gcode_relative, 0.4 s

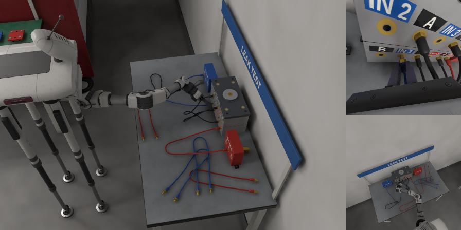R 989 8 49, 69 -41 -60, -1 -83 56, 14. Base. Camera 556 -1363 1621, 9 64 -76, 99 -16 -2

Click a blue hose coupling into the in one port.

G91 G1 X12.9 Y-0.7 Z-0.3 A0.0 B0.0 C0.0 S0.0
